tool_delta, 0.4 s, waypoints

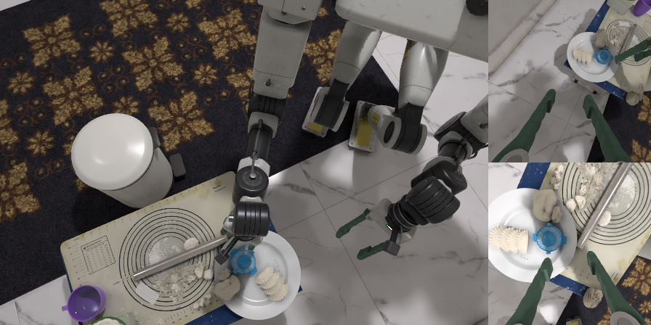R -3 974 83, -11 99 -7, -88 -6 48, 74. L 296 890 61, -41 87 -28, -69 -9 72, 60. Camera 1330, 1 95 30, 100 -1 0

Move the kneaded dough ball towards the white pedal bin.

R567477507498498461508 L500500500500500500500
